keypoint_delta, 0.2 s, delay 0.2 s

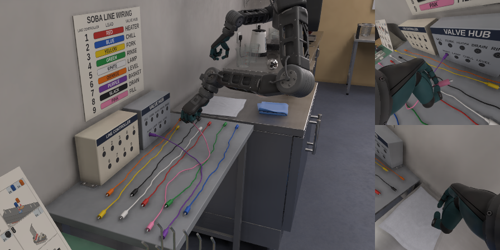R 177 407 1867, 20 98 -5, -95 21 22, 4, tips 17 33 106, 18 61 108, 6 43 74, -10 40 66. L 13 571 1396, -2 96 28, 83 -14 55, 0, tips 17 -37 106, 19 -54 108, 7 -45 62, -11 -44 55. Base. Camera 672, 0 39 92, 100 0 0

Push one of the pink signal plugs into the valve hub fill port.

R500500500504499499496501501t500500500i499500500m500500500r500500500 L442495462484501496496502485t502493496i501507495m500501501r500500500
